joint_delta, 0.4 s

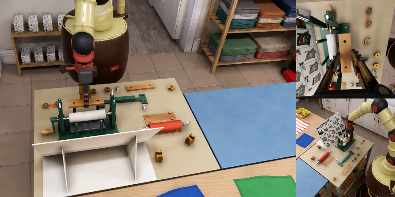R joints 37 16 30 92 0 41 -103, 480 -337 133, 0 0 -100, -92 40 0, 39. Torso joints 288. Base. Camera 1307 -782 1017, -53 51 -68, 62 78 11

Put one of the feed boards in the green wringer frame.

R500505504500500492500492 B500500500
